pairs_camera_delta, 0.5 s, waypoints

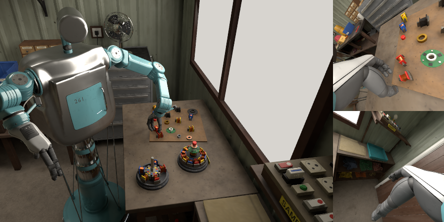R -356 158 710, -2 84 54, 79 35 -51, 96, tips 15 -12 123, 21 106 124, 4 106 125. L -65 115 1453, 8 92 37, 74 20 -64, 39, tips 15 -20 124, 24 -74 125, 6 -74 125. Base. Camera 960, 2 -84 -54

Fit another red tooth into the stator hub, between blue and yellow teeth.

R: position x=+0 y=+0 z=+0 rotation rx=-0.1 ry=+0.0 rz=+0.0 | L: position x=-1 y=-40 z=+68 rotation rx=-0.2 ry=+12.0 rz=+1.0 grip=+1 thumb thumb_x=+0 thumb_y=+0 thumb_z=+0 index index_x=+0 index_y=+0 index_z=+0 middle middle_x=+0 middle_y=+0 middle_z=+0 | base forward=+0 left=+0 turn_left=+0.0
